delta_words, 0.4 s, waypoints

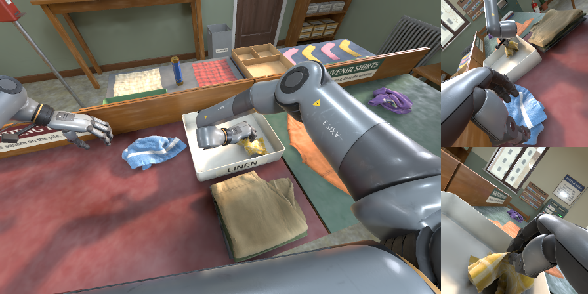R 112 572 488, 43 86 27, 78 -50 37, 0, tips 17 46 120, 24 57 124, 6 56 124, -13 53 121. L -428 470 371, 8 100 2, -96 8 -27, 55, tips 17 -11 124, 27 -82 125, 6 -83 125, -16 -83 121. Base. Head -8 53. Camera 674, 0 80 60, 100 0 0

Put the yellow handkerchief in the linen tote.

R left 28 down 26 near 11 tipnear 2 tipleft 2t504520489i498483492m500493497r500500500 L right 0t500499500i500500500m500500500r500500500 B500500500 E499500
